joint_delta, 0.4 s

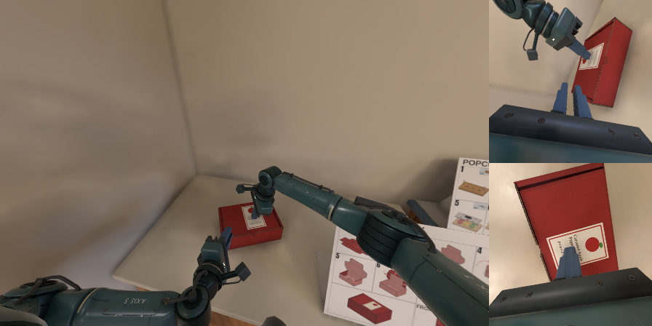R joints 70 3 -80 55 74 -73 -60, 558 39 882, 6 22 -97, 94 32 13, 0. L joints 28 42 -81 128 -43 -78 7, 423 110 943, 97 -8 -22, -23 -15 -96, 12. Torso joints 445. Base. Camera 118 13 1396, 84 13 -52, 15 -99 0

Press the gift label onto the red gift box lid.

R485489492478497494487500 L500500501499502501500500 B500500500
